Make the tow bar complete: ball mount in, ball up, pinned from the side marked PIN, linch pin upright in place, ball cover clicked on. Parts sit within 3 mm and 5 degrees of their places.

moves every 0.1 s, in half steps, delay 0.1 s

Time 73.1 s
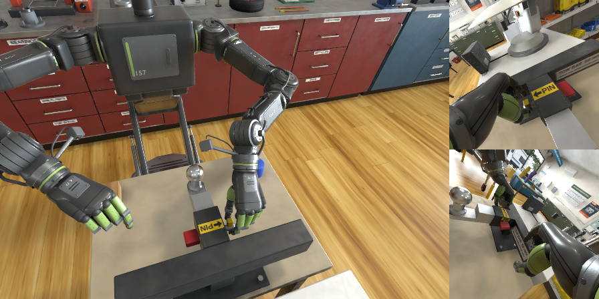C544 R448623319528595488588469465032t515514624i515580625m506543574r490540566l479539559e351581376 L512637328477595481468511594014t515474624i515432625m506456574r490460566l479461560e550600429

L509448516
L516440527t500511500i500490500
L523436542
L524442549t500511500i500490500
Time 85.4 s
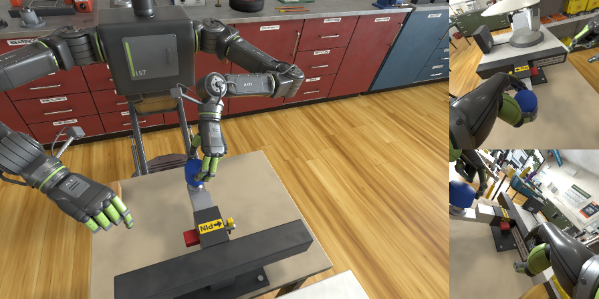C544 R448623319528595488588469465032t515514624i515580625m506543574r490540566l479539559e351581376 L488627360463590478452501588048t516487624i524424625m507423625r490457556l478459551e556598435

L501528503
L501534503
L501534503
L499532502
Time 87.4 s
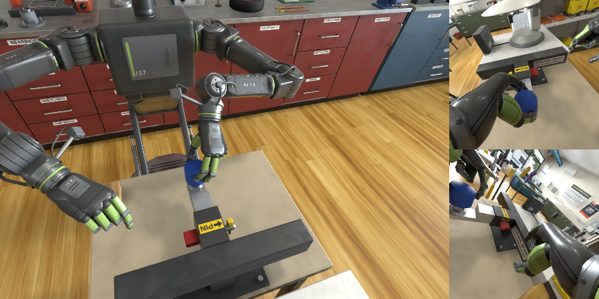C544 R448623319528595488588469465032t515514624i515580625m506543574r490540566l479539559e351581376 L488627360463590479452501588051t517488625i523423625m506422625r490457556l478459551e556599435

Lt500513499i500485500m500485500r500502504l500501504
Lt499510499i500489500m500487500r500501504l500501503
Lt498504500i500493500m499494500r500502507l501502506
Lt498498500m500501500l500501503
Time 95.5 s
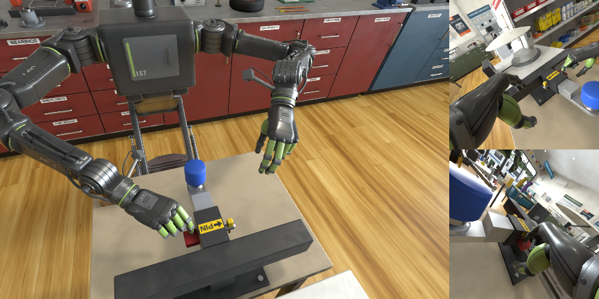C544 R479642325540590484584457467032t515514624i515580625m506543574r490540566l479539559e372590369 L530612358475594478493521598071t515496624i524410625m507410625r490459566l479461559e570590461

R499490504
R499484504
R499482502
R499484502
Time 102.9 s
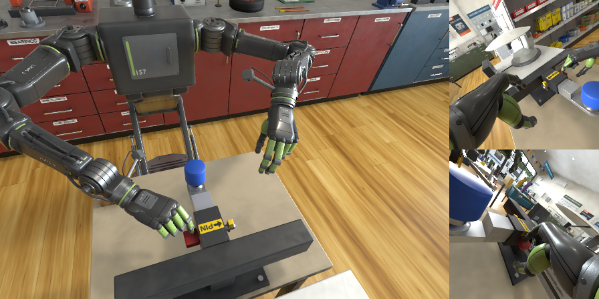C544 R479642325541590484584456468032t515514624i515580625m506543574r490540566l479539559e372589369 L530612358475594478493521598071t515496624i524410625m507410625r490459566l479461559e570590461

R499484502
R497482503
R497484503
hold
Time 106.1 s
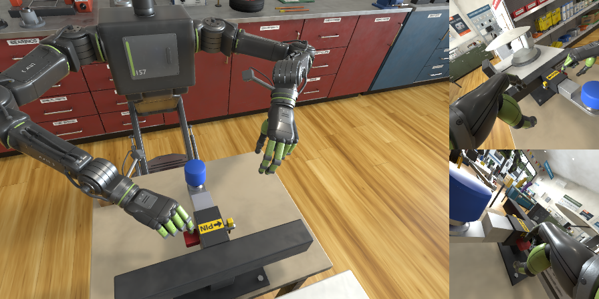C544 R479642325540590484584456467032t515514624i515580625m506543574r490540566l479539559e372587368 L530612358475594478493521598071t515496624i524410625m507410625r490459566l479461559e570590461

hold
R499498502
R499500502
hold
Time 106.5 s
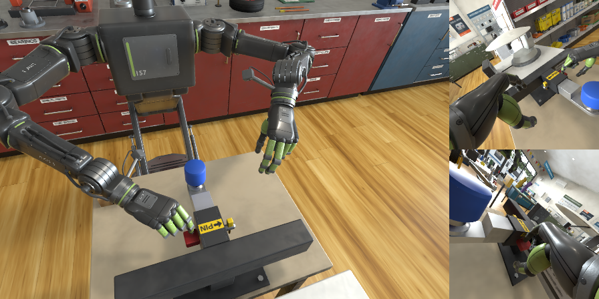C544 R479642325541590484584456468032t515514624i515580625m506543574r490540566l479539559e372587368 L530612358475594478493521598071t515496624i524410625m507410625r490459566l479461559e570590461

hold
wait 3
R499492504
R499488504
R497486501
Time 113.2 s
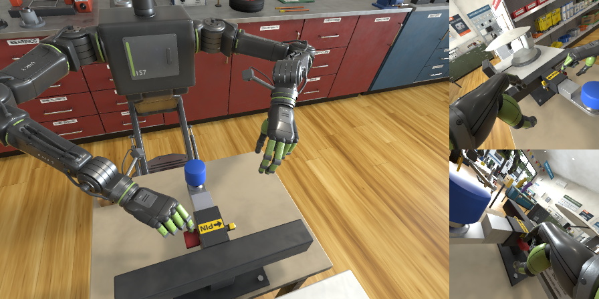C544 R479641325540590484584456468032t515514624i515580625m506543574r490540566l479539559e372585368 L530612358475594478493521598071t515496624i524410625m507410625r490459566l479461559e570590461

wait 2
R499500504
R499504504
R499504504
R499502502
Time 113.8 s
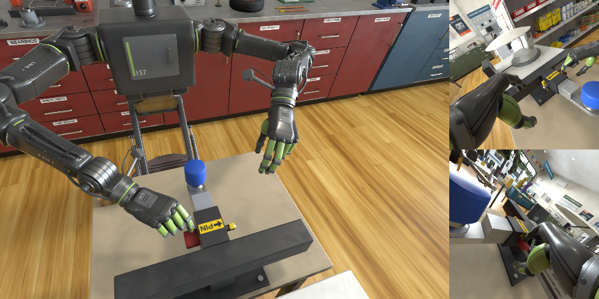C544 R479641325541590484584456468032t515514624i515580625m506543574r490540566l479539559e372585368 L530612358475594478493521598071t515496624i524410625m507410625r490459566l479461559e570590461

hold
hold
Ri500499500
hold
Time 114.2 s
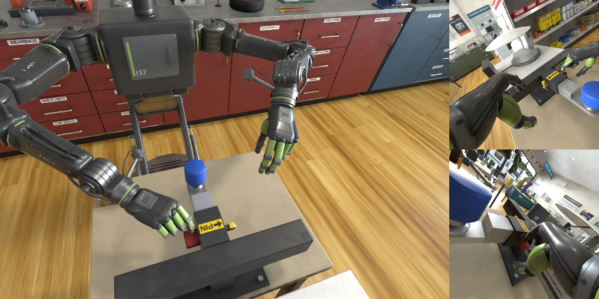C544 R479642325541590484584456468032t515514624i515580625m506543574r490540566l479539559e373586368 L530612358475594478493521598071t515496624i524410625m507410625r490459566l479461559e570590461

hold
hold
hold
R497500503
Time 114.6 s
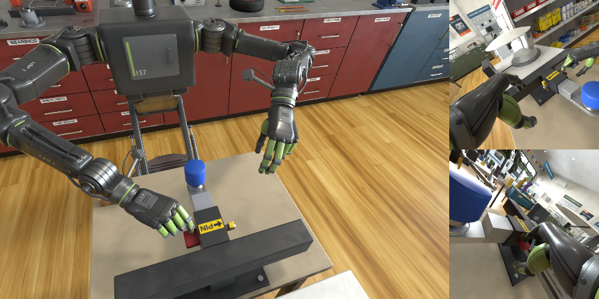C544 R479642325541590484584456468032t515514624i515579625m506543574r490540566l479539559e373586368 L530612358475594478493521598071t515496624i524410625m507410625r490459566l479461559e570590461

hold
hold
R499500502
hold
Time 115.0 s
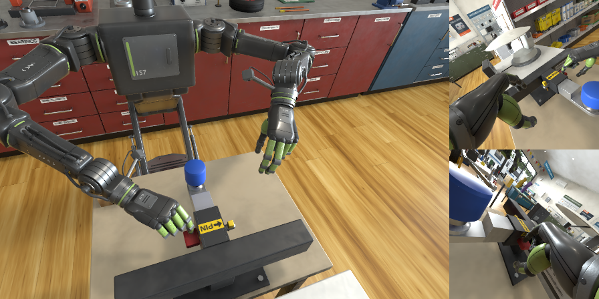C544 R479642325541590484584456468032t515514624i515579625m506543574r490540566l479539559e372586368 L530612358475594478493521598071t515496624i524410625m507410625r490459566l479461559e570590461

hold
hold
hold
hold
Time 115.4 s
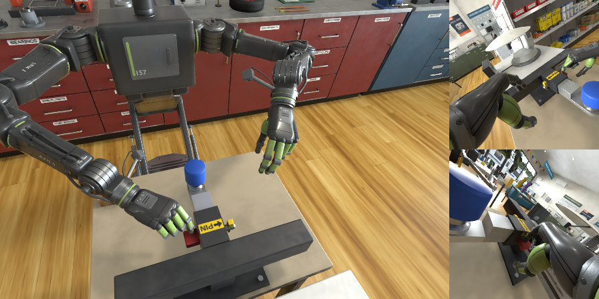C544 R479642325541590484584456468032t515514624i515579625m506543574r490540566l479539559e373586368 L530612358475594478493521598071t515496624i524410625m507410625r490459566l479461559e570590461

hold
hold
hold
R499490504 L486508486502496501500
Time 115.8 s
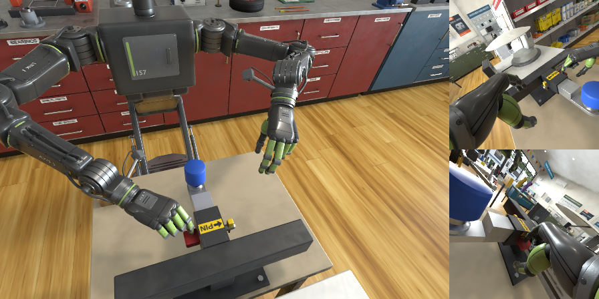C544 R479642325540590484584456468032t515514624i515579625m506543574r490540566l479539559e373586368 L530612358475594478493521598071t515496624i524410625m507410625r490459566l479461559e570590461

R499484502 L475520469506490502500
R500486494 L464532453509484503500
R503490486 L457536444509482503500
R504496482 L455538443509482503500
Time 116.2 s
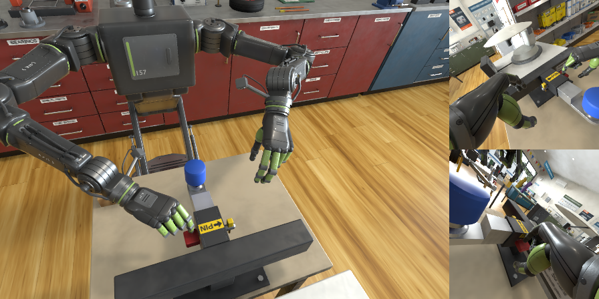C544 R480640324541590484584456468032t515514624i515579625m506543574r490540566l479539559e373586368 L525617351475595481485516598071t515496624i524410625m507410625r490459566l479461559e565593449

R505496481 L454538445509480503500
R505496481 L457536448507480505500e460506434
R506498483 L463536455507484505500e462508446
R503498491 L472536466504490501500
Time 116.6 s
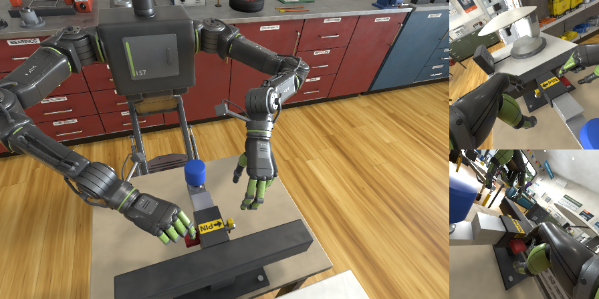C544 R481640320541590484584456468032t515514624i515579625m506543574r490540566l479539559e375590368 L517625340474595484472509596071t515496624i524410625m507410625r490459566l479461559e559594438

L478538479
L486532491
L494526498
L499518504
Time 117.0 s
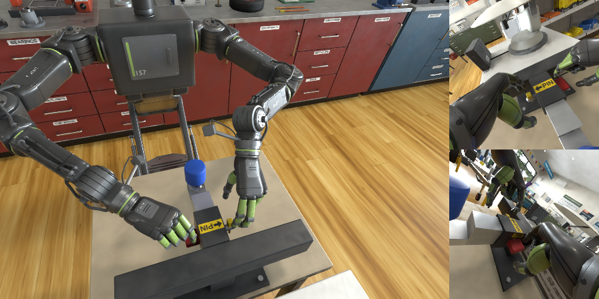C544 R481640319541590484584456468032t515514624i515579625m506543574r490540566l479539559e376591368 L512633334474595484468507594071t515496624i524410625m507410625r490459566l479461559e554598432

L497512508
L497504509
L496502511
L496498511
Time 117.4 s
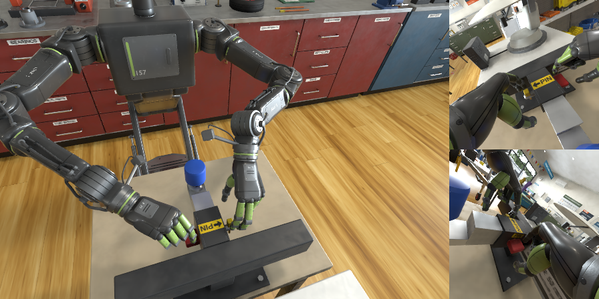C544 R481640319541590484584456468032t515514624i515579625m506543574r490540566l479539559e376591368 L512637335475595484468507594071t515496624i524410625m507410625r490459566l479461559e554600433

L497498509
L497498508
hold
hold
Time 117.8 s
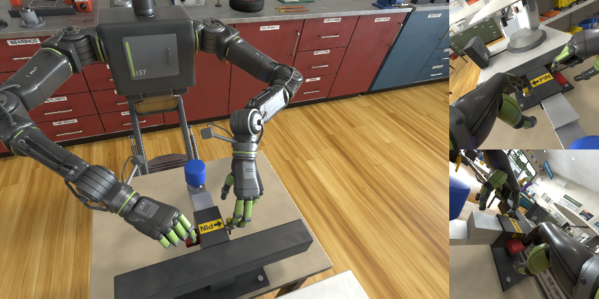C544 R481640319541590484584456468032t515514624i515579625m506543574r490540566l479539559e376591368 L511637337475595484468507594071t515496624i524410625m507410625r490459566l479461559e555600434

hold
hold
hold
L501496503
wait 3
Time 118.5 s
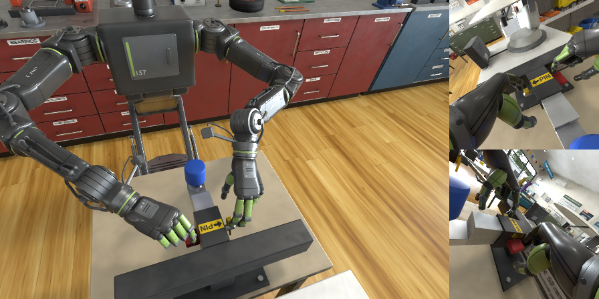C544 R481640319541590484584456468032t515514624i515579625m506543574r490540566l479539559e376591368 L511637337475595484468507594071t515496624i524410625m507410625r490459566l479461559e555600434

L503488492
L507478486
L510466491
L514456507
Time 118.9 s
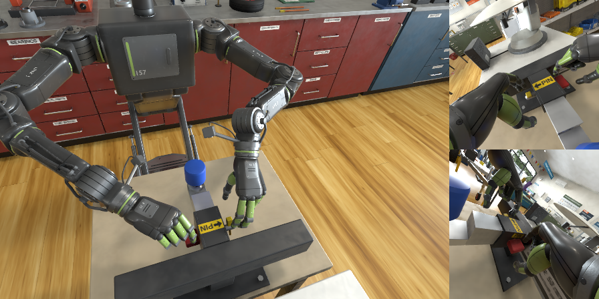C544 R481640319541590484584456468032t515514624i515579625m506543574r490540566l479539559e376591368 L513633335475595484468507594071t515496624i524410625m507410625r490459566l479461559e554598433

R499502504 L526448529496506499500
R500506504 L532448546492512497500
R501506503 L543450558491518497500e545474563
R501504503 L546450566489522494500e545474574
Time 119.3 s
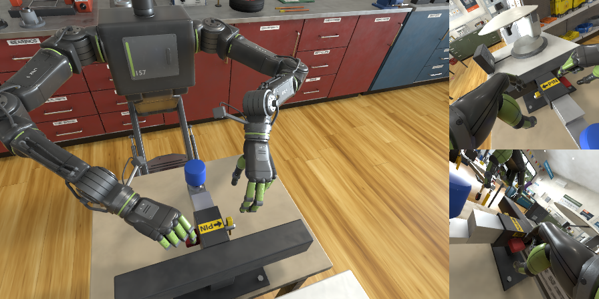C544 R482641319541590484584456468032t515514624i515579625m506543574r490540566l479539559e376592368 L520622343475595482476512596071t515496624i524410625m507410625r490459566l479461559e562593442

R499504504 L547452569489522494500
L543456563491520497500
R497500501 L535466551492516497500
L523474536494512498500
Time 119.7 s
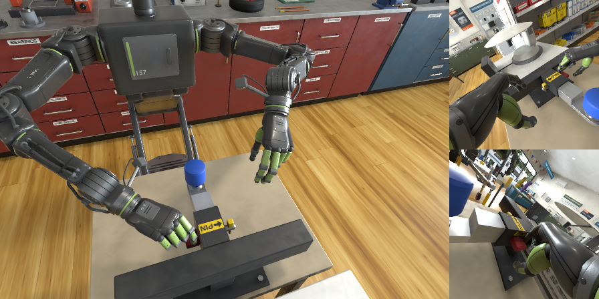C544 R482642319541590484584456468032t515514624i515579625m506543574r490540566l479539559e376593368 L529613356476595478490520598071t515496624i524410625m507410625r490459566l479461559e569590458

L510486519
L502494505500502500500
L497498501
hold
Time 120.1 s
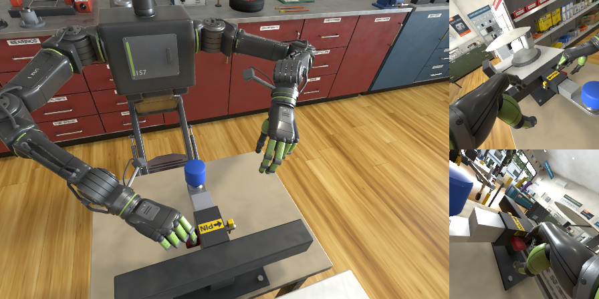C544 R482642319541590484584456468032t515514624i515579625m506543574r490540566l479539559e376593368 L530612358475594478493521598071t515496624i524410625m507410625r490459566l479461559e570590461

hold
hold
hold
hold
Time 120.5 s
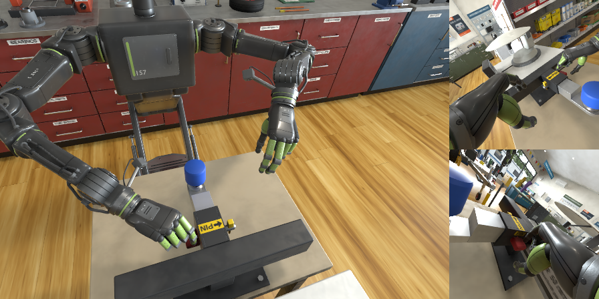C544 R482642319541590484584456468032t515514624i515579625m506543574r490540566l479539559e376593368 L530612359475594478493521598071t515496624i524410625m507410625r490459566l479461559e570590461

hold
hold
hold
hold
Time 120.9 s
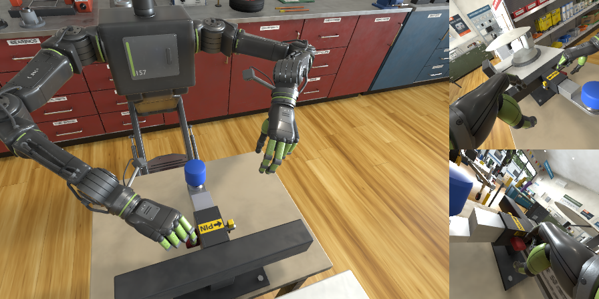C544 R482642319541590484584456468032t515514624i515579625m506543574r490540566l479539559e376593368 L530612359475594478493521598071t515496624i524410625m507410625r490459566l479461559e570590461

R499496502
R499494502
R499492502
R497492503
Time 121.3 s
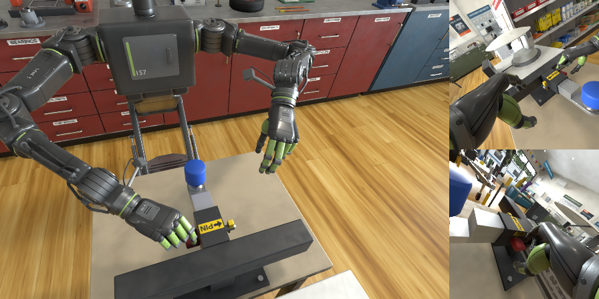C544 R482642319541590484584456468032t515514624i515579625m506543574r490540566l479539559e376593368 L530612359475594478493521598071t515496624i524410625m507410625r490459566l479461559e570590461

R497490503
R497488501
R499492502
hold
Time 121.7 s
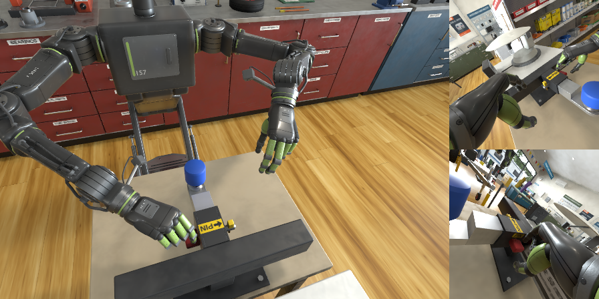C544 R482640319541590484584456468032t515514624i515579625m506543574r490540566l479539559e376592368 L530612359475594478493521598071t515496624i524410625m507410625r490459566l479461559e570590461

hold
R494498515e494490500
R490498528e487474500
R486498531e485466501
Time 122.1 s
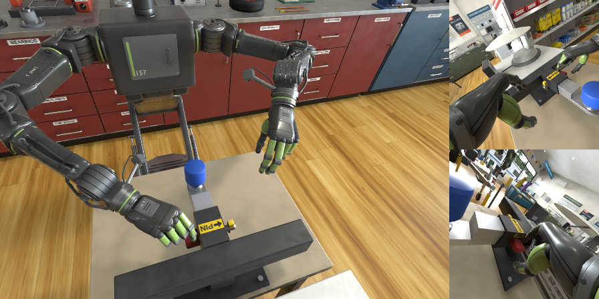C544 R481640321540590484584456468032t515514624i515579625m506543574r490540566l479539559e375591368 L530612358475594478493521598071t515496624i524410625m507410625r490459566l479461559e570590461

R489498530e487480501
R492502521e489498502
R498508512e497510501 Le499502497
R498506506e500508500
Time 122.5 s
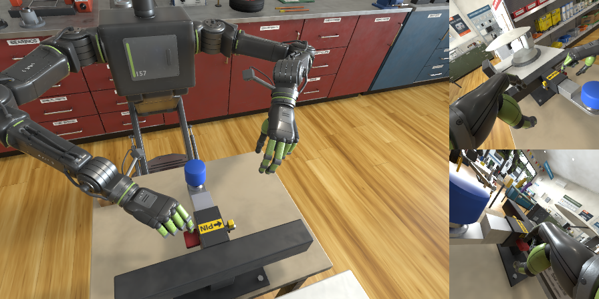C544 R479641325540590484584456468032t515514624i515579625m506543574r490540566l479539559e372587368 L530612359475594478493521598071t515496624i524410625m507410625r490459566l479461559e570590461

R499502502e502504501 Le500496500
R499508504e502508501
R499500502e502502501
Re503502499
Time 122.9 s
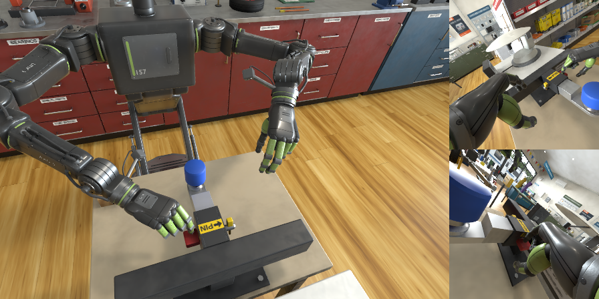C544 R479642325541590484584456468032t515514624i515579625m506543574r490540566l479539559e372587368 L530612358475594478493521598071t515496624i524410625m507410625r490459566l479461559e570589461

hold
R499490504
R500480500
R502484488
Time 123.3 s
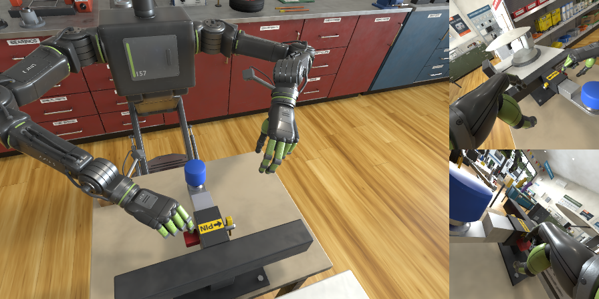C544 R479641325541590484584456468032t515514624i515579625m506543574r490540566l479539559e372587368 L530612359475594478493521598071t515496624i524410625m507410625r490459566l479461559e570590461

R506490477
R510496474
R510496474
R504498484
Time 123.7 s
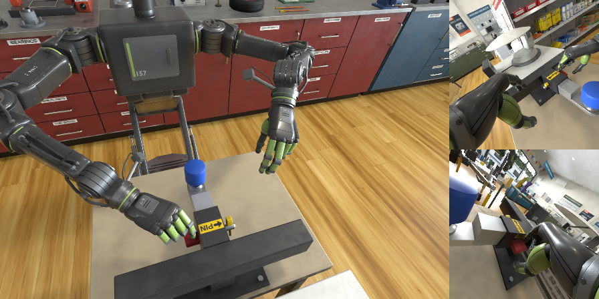C544 R481640321540590484584457468032t515514624i515579625m506543574r490540566l479539559e374590368 L530612358475594478493521598071t515496624i524410625m507410625r490459566l479461559e570590461

R500498496
R497500501
R497504501
R497506501
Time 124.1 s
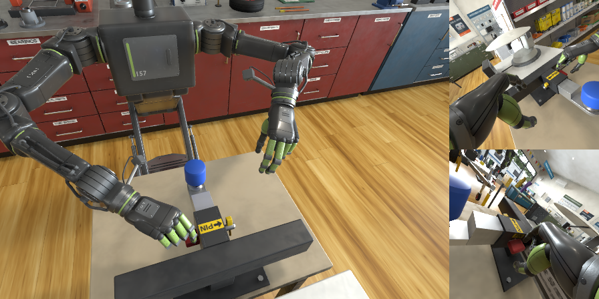C544 R482641319540590484584456468032t515514624i515579625m506543574r490540566l479539559e376592368 L530612359475594478493521598071t515496624i524410625m507410625r490459566l479461559e570590461

R499506502
R499504502
R499502502
R497500501
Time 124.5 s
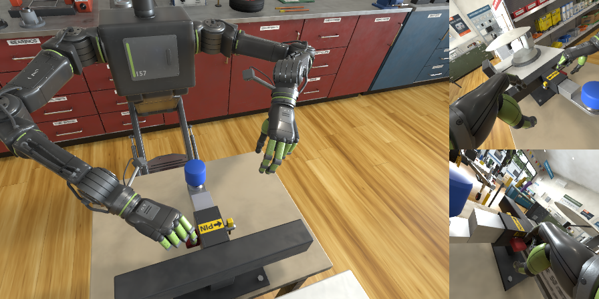C544 R482642319541590484584456468032t515514624i515579625m506543574r490540566l479539559e376593368 L530612358475594478493521598071t515496624i524410625m507410625r490459566l479461559e570590461

hold
hold
hold
hold
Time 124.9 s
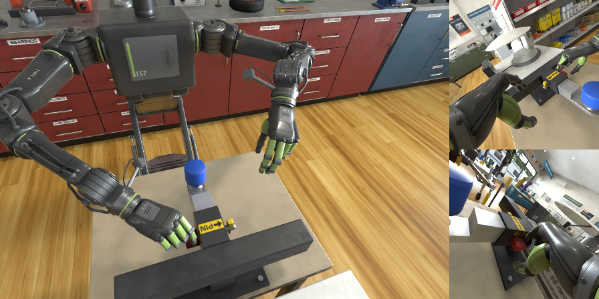C544 R482642319541590484584456468032t515514624i515579625m506543574r490540566l479539559e376594368 L530612359475594478493521598071t515496624i524410625m507410625r490459566l479461559e570590461

hold
hold
hold
hold
hold
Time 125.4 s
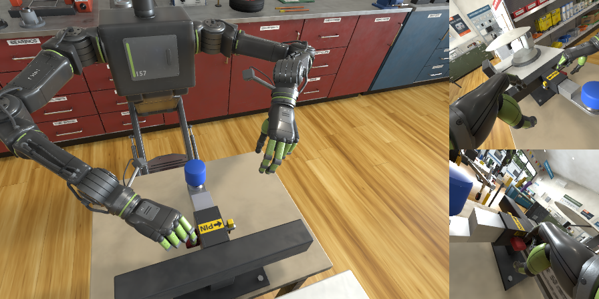C544 R482642319541590484584456468032t515514624i515579625m506543574r490540566l479539559e376594368 L530612359475594478493521598071t515496624i524410625m507410625r490459566l479461559e570590461

R499494502
R499490502
R499488504
R497486503
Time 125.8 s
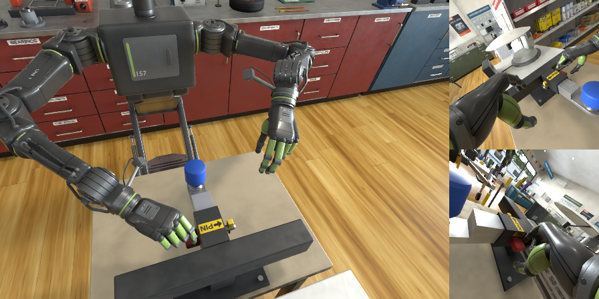C544 R482641319541590484584456468032t515514624i515579625m506543574r490540566l479539559e376593368 L530612358475594478493521598071t515496624i524410625m507410625r490459566l479461559e570590461

hold
hold
R499498502
hold
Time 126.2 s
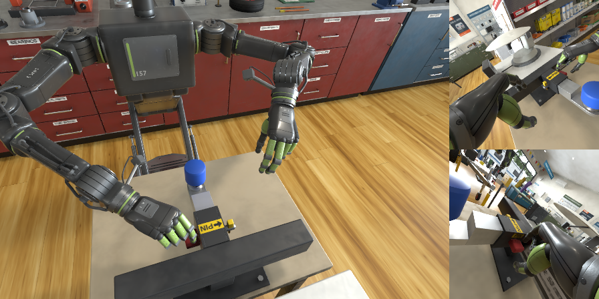C544 R481640319540590484584456468032t515514624i515579625m506543574r490540566l479539559e376592368 L530612359475594478493521598071t515496624i524410625m507410625r490459566l479461559e570590461

hold
hold
hold
R494498515e493490502
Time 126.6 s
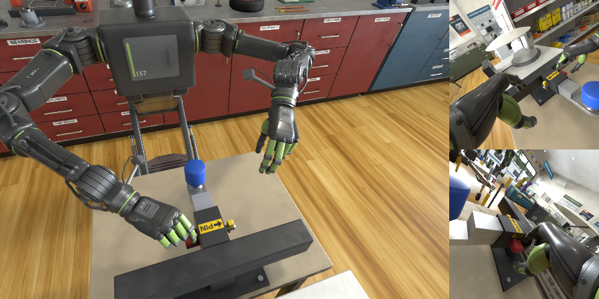C544 R482640319541590484584456468032t515514624i515579625m506543574r490540566l479539559e376592368 L530612359475594478493521598071t515496624i524410625m507410625r490459566l479461559e570590461

R490498526e484478503
R488498532e485470501
R488502532e489472500
R492502523e494480500
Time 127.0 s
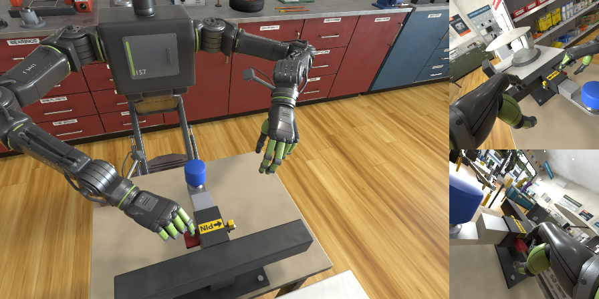C544 R480640324541590484584456468032t515514624i515579625m506543574r490540566l479539559e373588368 L530612359475594478493521598071t515496624i524410625m507410625r490459566l479461559e570590461

R496504511e501492498
R498508506e504504500
R501502503e504506500
R499504502e504506500
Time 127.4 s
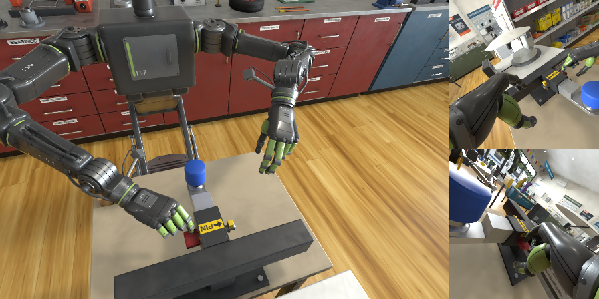C544 R479641325541590484584456468032t515514624i515579625m506543574r490540566l479539559e372586368 L530612358475594478493521598071t515496624i524410625m507410625r490459566l479461559e570590461

R499506504e503504499
Re503500499
R499498504
R497488501i500501500
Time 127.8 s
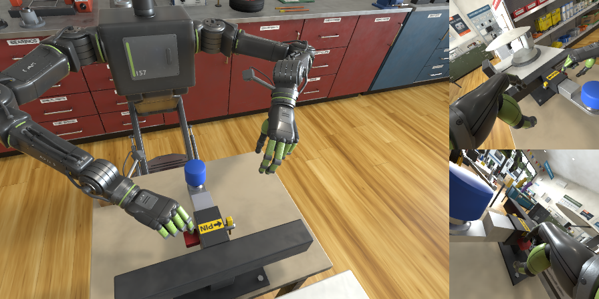C544 R479642325541590484584456468032t515514624i515579625m506543574r490540566l479539559e373586368 L530612359475594478493521598071t515496624i524410625m507410625r490459566l479461559e570590461

R498482499
R504484489
R508490479
R508496473
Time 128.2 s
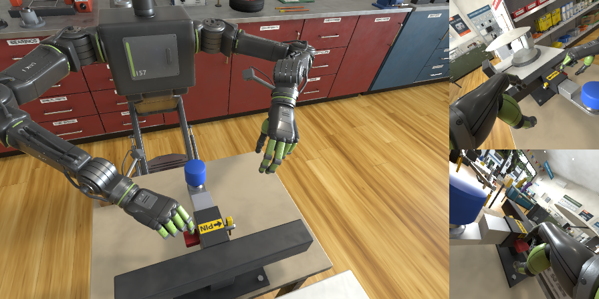C544 R480640323541590484584456468032t515514624i515580625m506543574r490540566l479539559e373586368 L530612359475594478493521598071t515496624i524410625m507410625r490459566l479461559e570590461

R508498473
R504498484
R500498496
R497502501
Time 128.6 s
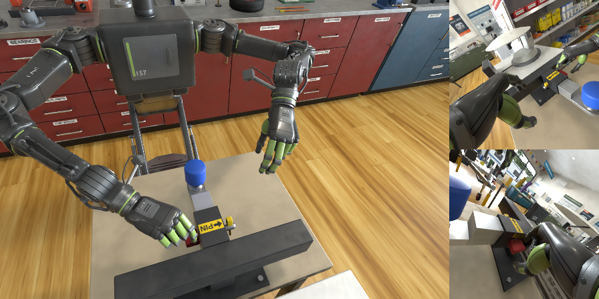C544 R482640319541590484584456468032t515514624i515580625m506543574r490540566l479539559e376591368 L530612358475594478493521598071t515496624i524410625m507410625r490459566l479461559e570590461

R497508501
R499508502
R499504502
R499502502i500499500
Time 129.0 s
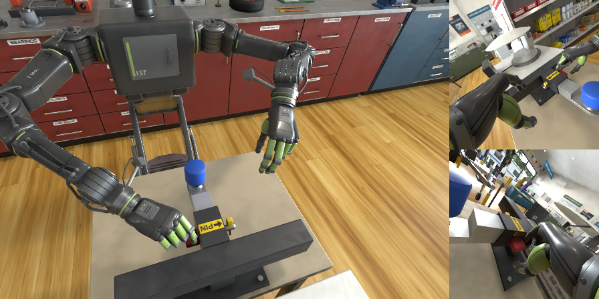C544 R482642319541590484584456468032t515514624i515580625m506543574r490540566l479539559e376593368 L530612359475594478493521598071t515496624i524410625m507410625r490459566l479461559e570590461

hold
hold
hold
hold
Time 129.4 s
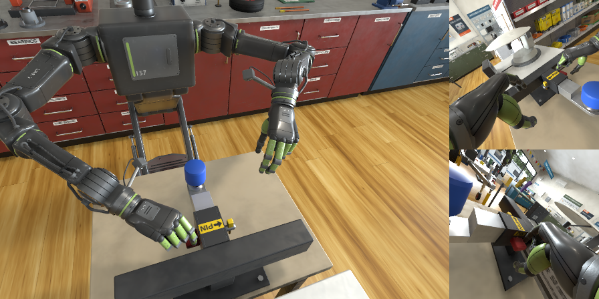C544 R482642319541590484584456468032t515514624i515579625m506543574r490540566l479539559e376593368 L530612359475594478493521598071t515496624i524410625m507410625r490459566l479461559e570590461

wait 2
R497494503
R497492503
R497488501
R499488502
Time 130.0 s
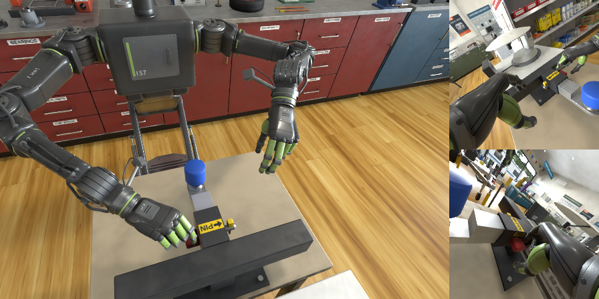C544 R482641319541590484584456468032t515514624i515579625m506543574r490540566l479539559e376592368 L530612359475594478493521598071t515496624i524410625m507410625r490459566l479461559e570590461

R499490502
hold
hold
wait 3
R486480503
